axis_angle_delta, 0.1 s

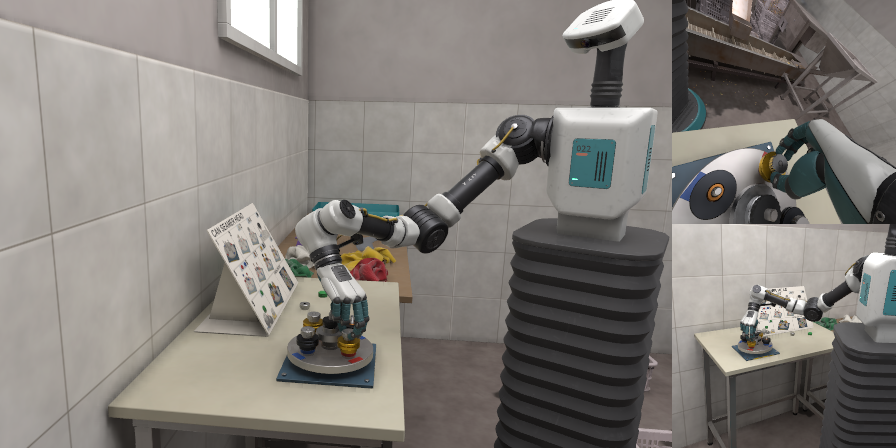R 506 -358 951, 0 0 -100, 29 96 0, 24, tips 15 27 125, 24 67 126, 6 66 126, -10 40 66, -21 39 60. Base. Camera 1339 199 1379, -80 -57 -20, -58 81 2

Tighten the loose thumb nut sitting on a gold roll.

position: -0.1 0.1 -0.4; rotation: 0.01 0.02 1.00 5.5; gripper: 0.9; thumb: 0.0 1.1 -0.3; index: -0.1 -0.4 -0.1; middle: 0.0 -0.5 -0.2; ring: 0.0 0.0 -0.3; little: 0.0 0.0 -0.3
base: 0.0 0.0 0.0
